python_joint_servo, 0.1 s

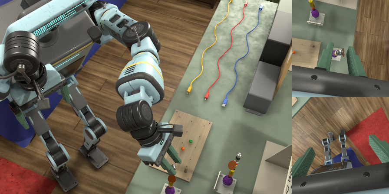R joints 169 28 -94 79 131 -115 59, 439 -164 408, 0 0 -100, 0 -100 0, 110. L joints 144 -3 -104 47 -96 84 72, 709 38 237, 52 22 -82, 39 -92 1, 28. Torso joints 358. Base. Camera 982 -297 1142, -45 38 -81, 66 75 -1
right.servo_j([2.948, 0.490, -1.641, 1.377, 2.278, -2.010, 1.023])
right.gripper.move(0.110)
left.servo_j([2.515, -0.055, -1.807, 0.820, -1.668, 1.469, 1.248])
left.gripper.move(0.028)
torso.move(0.358)
base.move(0.000, 0.000, 0.000)

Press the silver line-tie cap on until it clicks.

left.servo_j([2.518, -0.050, -1.807, 0.836, -1.668, 1.471, 1.259])
